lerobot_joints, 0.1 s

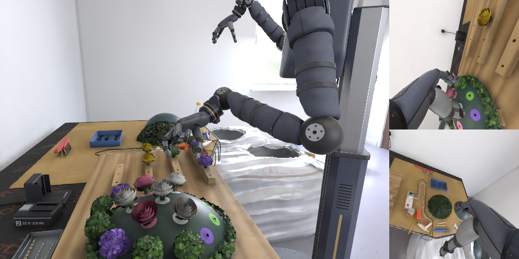R joints 68 77 -28 114 81 -98 30, 456 -393 604, 0 0 -100, 100 0 0, 96, tips 15 -12 123, 21 106 124, 4 106 125, -13 107 122, -28 104 102. L joints -15 24 -16 127 -36 -91 25, 365 355 218, -11 61 -78, -96 -28 -9, 68, tips 15 -5 124, 24 -88 125, 6 -88 125, -10 -40 65, -21 -39 59. Torso joints 838. Base. Camera 71 1004 471, 36 -90 -24, -93 -37 1
{"right_j1.pos": 68.3, "right_j2.pos": 76.6, "right_j3.pos": -27.7, "right_j4.pos": 113.9, "right_j5.pos": 81.2, "right_j6.pos": -98.4, "right_j7.pos": 29.8, "right_grip.pos": 100, "right_thumb_x.pos": 14.9, "right_thumb_y.pos": -12.0, "right_thumb_z.pos": 123.1, "right_index_x.pos": 21.1, "right_index_y.pos": 105.6, "right_index_z.pos": 124.2, "right_middle_x.pos": 3.9, "right_middle_y.pos": 106.3, "right_middle_z.pos": 125.3, "right_ring_x.pos": -12.6, "right_ring_y.pos": 106.7, "right_ring_z.pos": 121.6, "right_little_x.pos": -28.1, "right_little_y.pos": 104.4, "right_little_z.pos": 102.2, "left_j1.pos": -15.3, "left_j2.pos": 24.0, "left_j3.pos": -16.3, "left_j4.pos": 126.9, "left_j5.pos": -35.8, "left_j6.pos": -90.6, "left_j7.pos": 24.9, "left_grip.pos": 71, "left_thumb_x.pos": 15.2, "left_thumb_y.pos": -5.0, "left_thumb_z.pos": 124.4, "left_index_x.pos": 23.9, "left_index_y.pos": -88.1, "left_index_z.pos": 125.2, "left_middle_x.pos": 6.5, "left_middle_y.pos": -88.1, "left_middle_z.pos": 125.3, "left_ring_x.pos": -10.1, "left_ring_y.pos": -39.9, "left_ring_z.pos": 65.0, "left_little_x.pos": -21.3, "left_little_y.pos": -38.8, "left_little_z.pos": 58.7, "t1.pos": 837.8, "forward.pos": 0.0, "left.pos": 0.0, "turn_left.pos": 0.0}

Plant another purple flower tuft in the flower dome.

{"right_j1.pos": 68.3, "right_j2.pos": 76.5, "right_j3.pos": -27.7, "right_j4.pos": 113.8, "right_j5.pos": 81.2, "right_j6.pos": -98.5, "right_j7.pos": 29.8, "right_grip.pos": 100, "right_thumb_x.pos": 14.9, "right_thumb_y.pos": -12.0, "right_thumb_z.pos": 123.1, "right_index_x.pos": 21.1, "right_index_y.pos": 105.6, "right_index_z.pos": 124.3, "right_middle_x.pos": 3.9, "right_middle_y.pos": 106.3, "right_middle_z.pos": 125.3, "right_ring_x.pos": -12.6, "right_ring_y.pos": 106.7, "right_ring_z.pos": 121.6, "right_little_x.pos": -28.1, "right_little_y.pos": 104.3, "right_little_z.pos": 102.2, "left_j1.pos": -11.1, "left_j2.pos": 19.2, "left_j3.pos": -22.1, "left_j4.pos": 125.4, "left_j5.pos": -37.5, "left_j6.pos": -92.3, "left_j7.pos": 23.3, "left_grip.pos": 71, "left_thumb_x.pos": 15.3, "left_thumb_y.pos": -5.0, "left_thumb_z.pos": 124.4, "left_index_x.pos": 23.8, "left_index_y.pos": -88.0, "left_index_z.pos": 125.2, "left_middle_x.pos": 6.4, "left_middle_y.pos": -88.4, "left_middle_z.pos": 125.4, "left_ring_x.pos": -10.2, "left_ring_y.pos": -39.9, "left_ring_z.pos": 65.1, "left_little_x.pos": -21.3, "left_little_y.pos": -38.8, "left_little_z.pos": 59.7, "t1.pos": 837.4, "forward.pos": 0.0, "left.pos": 0.0, "turn_left.pos": 0.0}
